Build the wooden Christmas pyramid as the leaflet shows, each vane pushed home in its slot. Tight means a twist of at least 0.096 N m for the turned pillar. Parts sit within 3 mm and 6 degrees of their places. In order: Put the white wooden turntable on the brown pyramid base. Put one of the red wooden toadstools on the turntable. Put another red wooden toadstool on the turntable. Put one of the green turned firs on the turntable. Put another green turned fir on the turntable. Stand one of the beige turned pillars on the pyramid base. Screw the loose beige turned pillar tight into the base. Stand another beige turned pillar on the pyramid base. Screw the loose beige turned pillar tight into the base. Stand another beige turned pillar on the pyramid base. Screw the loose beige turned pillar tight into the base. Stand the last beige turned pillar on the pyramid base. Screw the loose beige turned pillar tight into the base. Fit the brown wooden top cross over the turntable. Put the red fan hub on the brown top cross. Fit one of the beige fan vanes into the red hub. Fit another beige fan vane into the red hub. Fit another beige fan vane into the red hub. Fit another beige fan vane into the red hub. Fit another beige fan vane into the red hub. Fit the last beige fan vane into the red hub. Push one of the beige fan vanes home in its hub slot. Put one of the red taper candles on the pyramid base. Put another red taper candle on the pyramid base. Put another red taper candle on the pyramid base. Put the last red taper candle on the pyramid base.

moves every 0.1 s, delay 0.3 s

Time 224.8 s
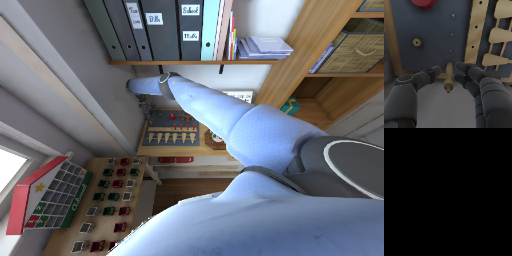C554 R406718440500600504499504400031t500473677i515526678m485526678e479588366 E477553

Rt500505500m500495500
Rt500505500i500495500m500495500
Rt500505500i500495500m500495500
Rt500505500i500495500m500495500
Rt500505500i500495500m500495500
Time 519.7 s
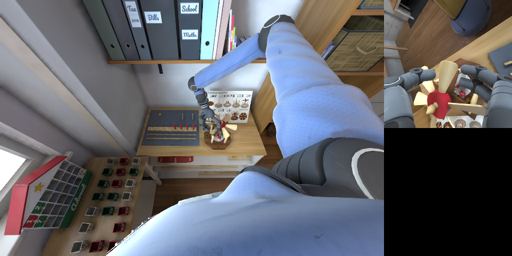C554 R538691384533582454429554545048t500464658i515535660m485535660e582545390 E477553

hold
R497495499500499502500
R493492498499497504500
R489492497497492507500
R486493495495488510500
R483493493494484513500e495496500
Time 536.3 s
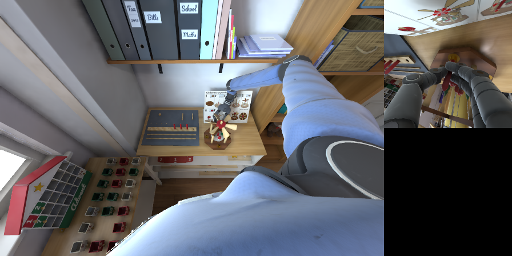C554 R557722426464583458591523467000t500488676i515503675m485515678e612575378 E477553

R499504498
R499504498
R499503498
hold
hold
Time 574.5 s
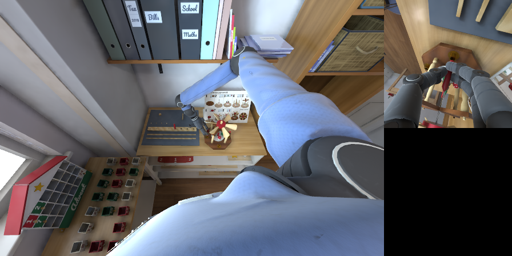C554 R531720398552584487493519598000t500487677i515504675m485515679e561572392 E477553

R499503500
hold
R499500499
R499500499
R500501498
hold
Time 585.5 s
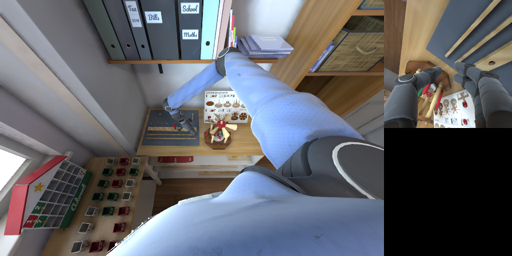C554 R504723400544590505445523580026t500475677i515523678m485523678e543571392 E477553

R457500495503471501500e463496494
R458503505505472499500e468506493
R462507516506474497500e478518493
R467509525506477497500e486520494
R474510529506480497500e494523495
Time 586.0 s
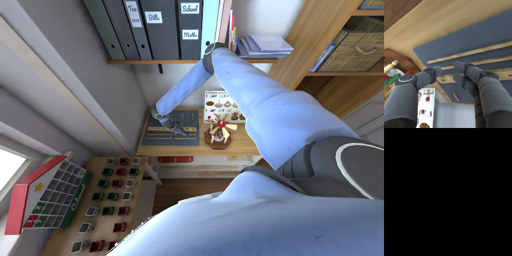C554 R481722395532591526411520540026t500475677i515523678m485523678e527567390 E477553

R480508528506483497500e501520497
R485505524505486498500e506518498
R489503517504490499500e510516499
R494501510502494500500e512514500
R497501505502497500500e510511500
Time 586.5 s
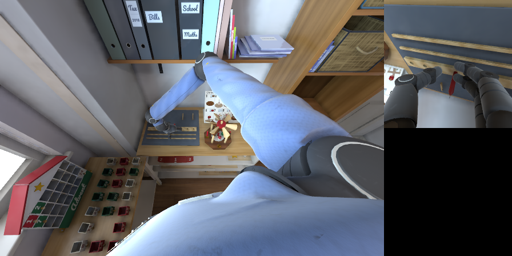C554 R465726408523586546403524504026t500475677i515523678m485523678e520576387 E477553

Re505506500
R500499500
hold
hold
hold
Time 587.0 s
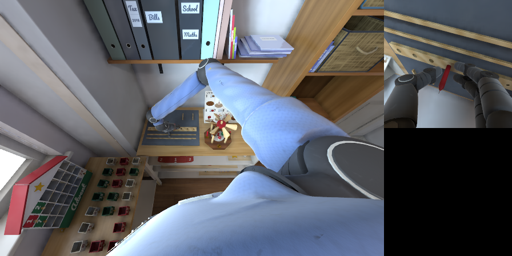C554 R461728414519584551403525494026t500475677i515523678m485523678e523581387 E477553

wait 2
R501499503500500501500
R502500508
R503501510
R503501507e510508500
R502500504
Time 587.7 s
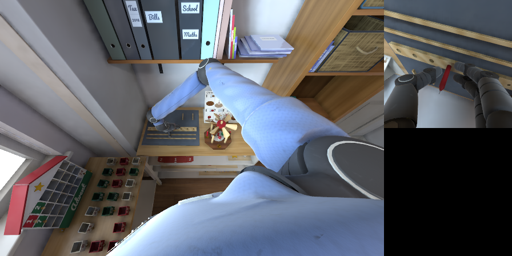C554 R462728415518584552403525495026t500475677i515523678m485523678e524581387 E477553

Rt500504500i500496500m500496500
Rt500505500i500495500m500495500
Ri500495500
Rt500505500i500495500m500495500
Rt500505500i500495500m500495500
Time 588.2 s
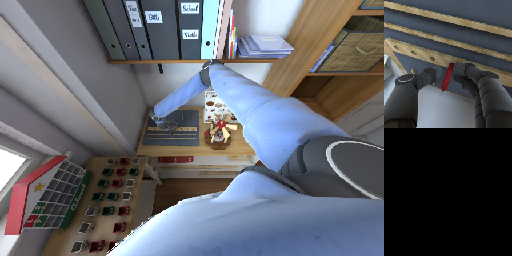C554 R463729418518584551403524495025t500475676i515523678m485523678e527583387 E477553

Rt500505500i500495500m500495500
Rt500505500i500495500m500495500
Rt500505500i500495500m500495500
Rt500499500i500495500m500500499
Ri500494500
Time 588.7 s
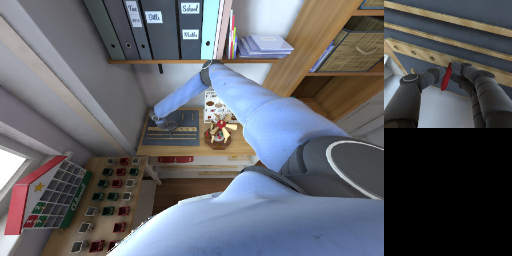C554 R463729418518584552403524495009t500483677i515515678m485515678e527583387 E477553

Rt500505498i500498499m500495498
Rt500510497i500497498m500492498
Rt500512496i500496497m500491498
Rm500490497
R499497499m500488496
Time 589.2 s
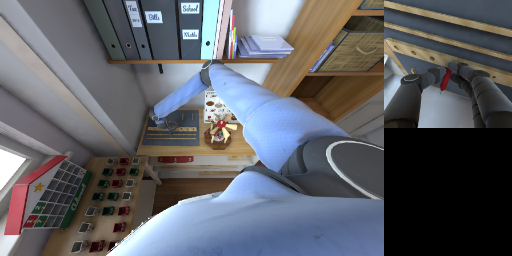C554 R463729418518584552403524495005t500484677i515508678m485515678e527583387 E477553

R499493499t500507497
R500488498
R502485497
R507485494
R518486486
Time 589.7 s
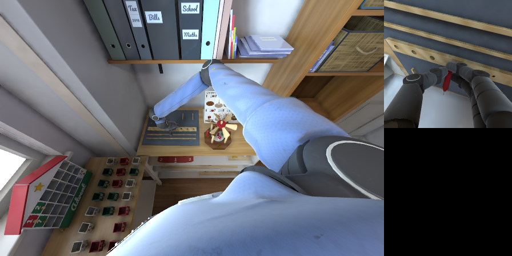C554 R463728418518584552403524495000t500488676i515504676m485516679e527583387 E477553

R530488477e522492505
R543490469500501499500e530492506
R551492464499502499500e536495505
R555494462e539499503
R557496462e540500502
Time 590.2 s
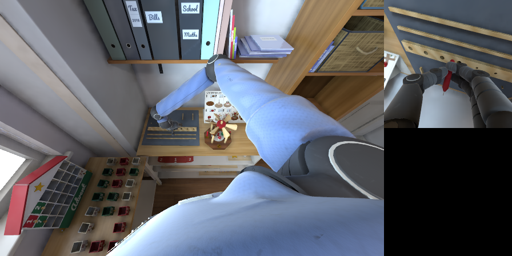C554 R470721413518584552403524495000t500488676i515504676m485516679e534578390 E477553

R557498463500501500500e541500501
R558499464e543500500
R558499465500501500500e542502497
R559499467e543501496
R559499468
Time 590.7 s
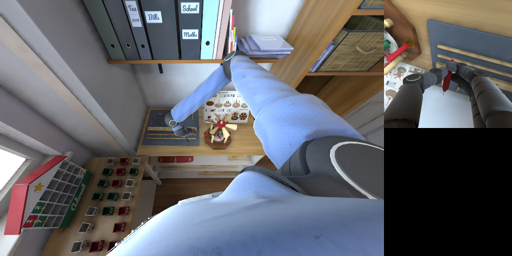C554 R499719394518584551403524496000t500488676i515504676m485516679e554575392 E477553

R560500469501501499500
R557499472m500487495e544503491
R551499475e545500490
R543498480e556506483
R537499484e559509479
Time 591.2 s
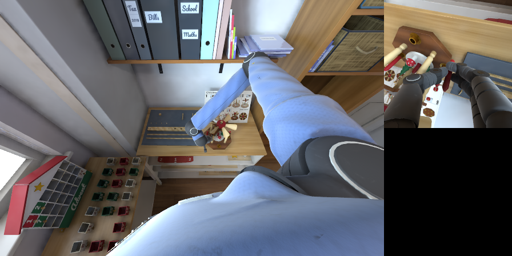C554 R530719378518584551403523497000t500488676i515504676m485516679e577577389 E477553

R530499490500501499500e556509478
R521498495e550506478
R512498502500501500500e543501481
R506498508e535498484
R503498509e530497486
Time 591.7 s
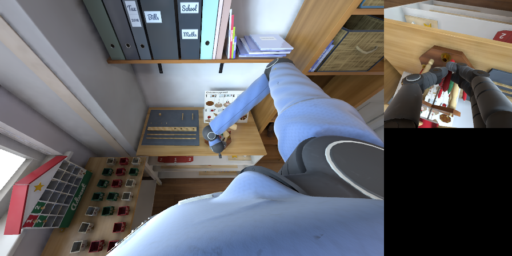C554 R552719369520584551403524498000t500488676i515504676m485516679e602580382 E477553

R502498507e525498487
R501498503
hold
hold
Rt500506498m500486495
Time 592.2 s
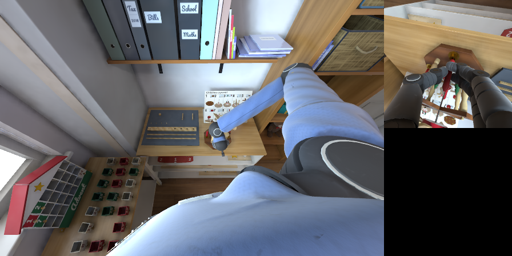C554 R557719373520584551403524499000t500488676i515504676m485516679e617581374 E477553

hold
R499498499
hold
hold
hold
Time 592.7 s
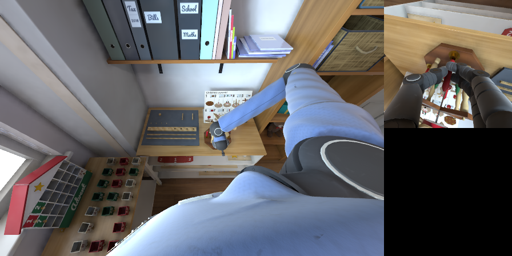C554 R557719373520584551403524499000t500488676i515504675m485515679e618581374 E477553

hold
hold
R497498497
hold
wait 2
R499499497501500500500
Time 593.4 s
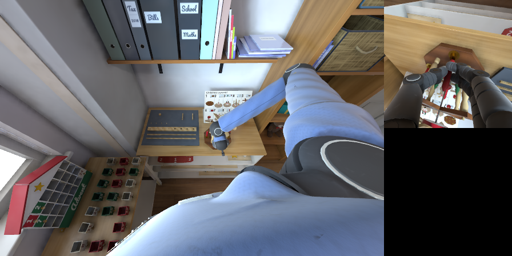C554 R556719373520584551403524499000t500488676i515504675m485515679e618581374 E477553

R500501496502500500500e507505495
R500503496503500501500e510508491
R500503496503500501500e511508490
R499501497e511505491
R498500497e509502493
Re506500496
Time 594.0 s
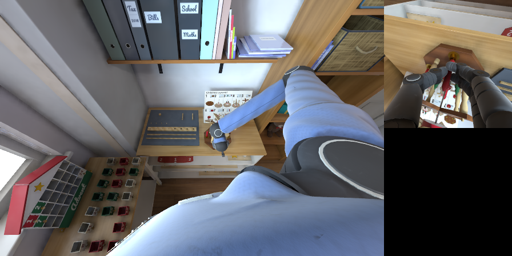C554 R557720372519583553403523499000t500488676i515504675m485515679e619583373 E477553

R498499497
R498499498
R498500498
hold
hold
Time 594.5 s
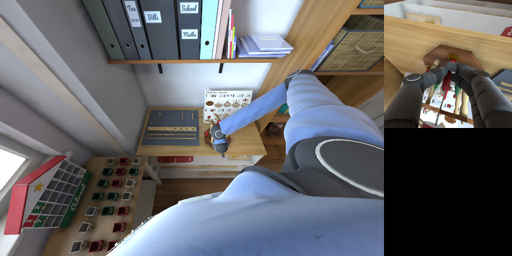C554 R557721372519582554403523499000t500488676i515504675m485515679e621586371 E477553

R499499498
hold
hold
hold
hold
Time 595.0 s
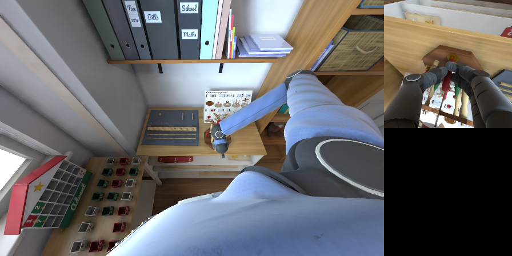C554 R557722372519582554403523499000t500488676i515504675m485515679e622586370 E477553

R498500498
R498502498
R498503498e505503494
R498503498e509504492
R499503498e509504491
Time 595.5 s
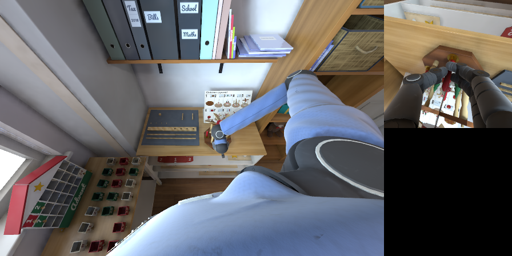C554 R557723372519582554403523499000t500488676i515504675m485515679e622586370 E477553

R499503498e508502493
R499503499
R498502498
R498501498
R498498498
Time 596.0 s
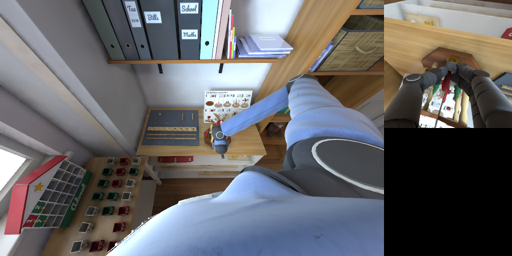C554 R557725373519582554403523499000t500488676i515504675m485515679e624590368 E477553

hold
hold
R499498498
hold
hold
Rt500504498m500491496
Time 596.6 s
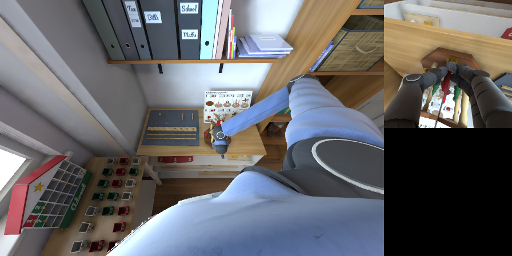C554 R557725373519582554403523499000t500487677i515504675m485514679e625589367 E477553

Rt500501500m500498499
Rt500499500i500501500m500501500
Rt500498500i500503500m500502500
Rt500496500i500504500m500503500
Rt500495500i500508501m500505500
R498497498t500492500i500513502m500508499
Ri500512502m500504499
hold
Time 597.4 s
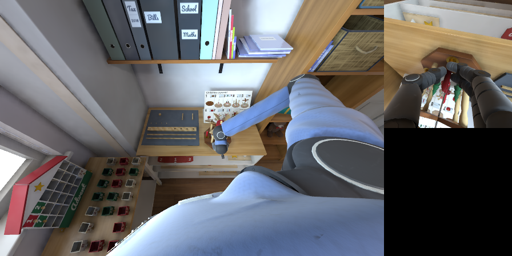C554 R557725373519582554403523499005t500485677i515506675m485517679e625589367 E477553

Ri500505501m500499500
R498498496t500495500i500507501m500504500
R495498490t500487500i500515501m500512500
R492497484t500482500i500519500m500518500
R492496484498498500500
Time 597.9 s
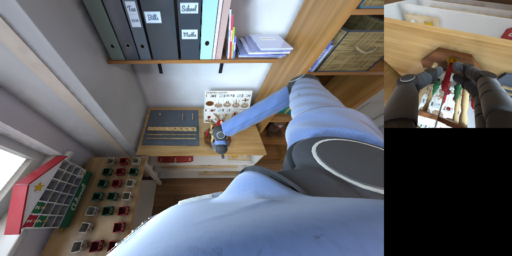C554 R557725373519582554403523499022t500477677i515520678m485522678e625589367 E477553

R494491486496496500500
R497479486494494501500e521472496
R498466484492494502500e528464492
R499452484490494502500e533458489
R499442486488494501500
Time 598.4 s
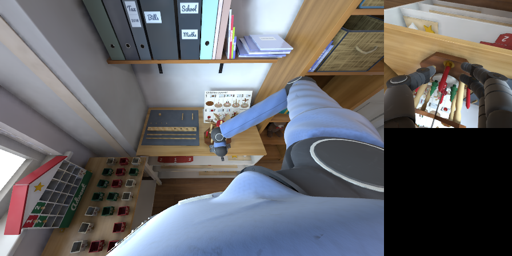C554 R555724367517583552403522496058t500459677i515539678m485539678e625591367 E477553

R501437494486493501500
R504437506485492500500
R508440520488490500500e547457464
R511445530491490501500e543465460
R511453536494491502500e540475461
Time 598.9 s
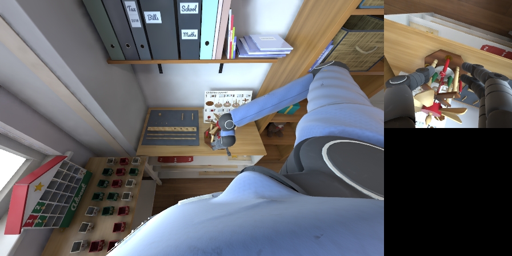C554 R555700360509592537403517480060t500458677i515540678m485540678e640571362 E477553

R510460536496493504500e532483462
R508467534497495505500
R507473529497497505500
R505480523498499505500
R503485517499500504500
